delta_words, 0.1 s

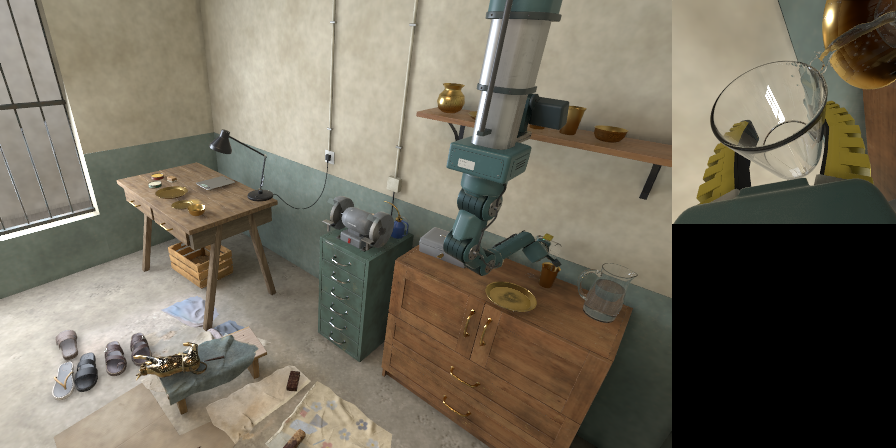R 951 819 1451, 60 28 74, -28 95 -13, 70. Base. Camera 1781, 2 46 89, 100 -4 0

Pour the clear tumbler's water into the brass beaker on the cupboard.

R right 1 up 3 near 2 tipaway 3 tipleft 1 close 10 B500500500
